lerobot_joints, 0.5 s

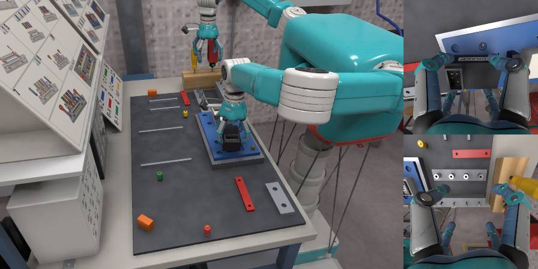R joints 94 85 -77 122 -71 88 12, 371 -310 199, 0 0 -100, -70 -71 0, 94, tips 0 -54 123, 54 0 123, 0 54 123, -54 0 123. L joints 98 42 -88 112 -82 75 32, 382 85 94, 0 0 -100, 57 -82 0, 76, tips 0 46 123, 45 0 123, 0 -44 123, -43 0 123. Torso joints 459. Base. Camera 625 780 636, -17 -79 -60, -98 21 1
{"right_j1.pos": 94.4, "right_j2.pos": 84.9, "right_j3.pos": -77.3, "right_j4.pos": 122.3, "right_j5.pos": -70.8, "right_j6.pos": 88.4, "right_j7.pos": 11.9, "right_grip.pos": 75, "right_thumb_x.pos": 0.0, "right_thumb_y.pos": -53.6, "right_thumb_z.pos": 123.2, "right_index_x.pos": 54.2, "right_index_y.pos": 0.0, "right_index_z.pos": 123.1, "right_middle_x.pos": 0.0, "right_middle_y.pos": 53.9, "right_middle_z.pos": 123.0, "right_ring_x.pos": -53.6, "right_ring_y.pos": 0.0, "right_ring_z.pos": 122.9, "left_j1.pos": 97.6, "left_j2.pos": 41.7, "left_j3.pos": -88.4, "left_j4.pos": 111.5, "left_j5.pos": -82.4, "left_j6.pos": 74.6, "left_j7.pos": 32.0, "left_grip.pos": 60, "left_thumb_x.pos": 0.0, "left_thumb_y.pos": 46.0, "left_thumb_z.pos": 122.9, "left_index_x.pos": 45.1, "left_index_y.pos": 0.0, "left_index_z.pos": 123.1, "left_middle_x.pos": 0.0, "left_middle_y.pos": -43.6, "left_middle_z.pos": 122.9, "left_ring_x.pos": -42.9, "left_ring_y.pos": 0.0, "left_ring_z.pos": 123.0, "t1.pos": 458.9, "forward.pos": 0.0, "left.pos": 0.0, "turn_left.pos": 0.0}

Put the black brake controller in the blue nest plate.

{"right_j1.pos": 94.4, "right_j2.pos": 84.9, "right_j3.pos": -77.3, "right_j4.pos": 122.4, "right_j5.pos": -70.8, "right_j6.pos": 88.4, "right_j7.pos": 11.9, "right_grip.pos": 75, "right_thumb_x.pos": 0.0, "right_thumb_y.pos": -53.9, "right_thumb_z.pos": 123.3, "right_index_x.pos": 54.6, "right_index_y.pos": 0.0, "right_index_z.pos": 123.0, "right_middle_x.pos": 0.0, "right_middle_y.pos": 53.9, "right_middle_z.pos": 123.0, "right_ring_x.pos": -53.9, "right_ring_y.pos": 0.0, "right_ring_z.pos": 123.0, "left_j1.pos": 98.5, "left_j2.pos": 39.8, "left_j3.pos": -88.4, "left_j4.pos": 112.3, "left_j5.pos": -82.3, "left_j6.pos": 74.4, "left_j7.pos": 44.7, "left_grip.pos": 48, "left_thumb_x.pos": 0.0, "left_thumb_y.pos": 23.0, "left_thumb_z.pos": 118.8, "left_index_x.pos": 10.6, "left_index_y.pos": 0.0, "left_index_z.pos": 113.1, "left_middle_x.pos": 0.0, "left_middle_y.pos": -10.1, "left_middle_z.pos": 112.9, "left_ring_x.pos": -9.9, "left_ring_y.pos": 0.0, "left_ring_z.pos": 113.0, "t1.pos": 459.0, "forward.pos": 0.1, "left.pos": 0.0, "turn_left.pos": 0.0}
